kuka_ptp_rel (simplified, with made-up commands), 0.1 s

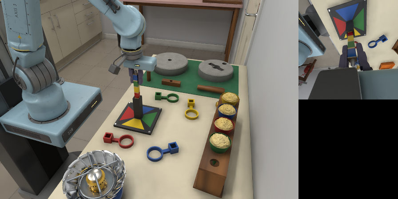R joints 14 12 29 124 -22 54 -84, 425 73 180, 0 0 -100, 100 -1 0, 19. Torso joints 468. Base. Camera 687 -497 568, -27 75 -61, 95 32 -3

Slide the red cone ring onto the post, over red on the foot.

PTP_REL {A1 0.01, A2 -0.09, A3 0.02, A4 0.15, A5 0.07, A6 -0.08, A7 0.02}
GRIP(24.7)
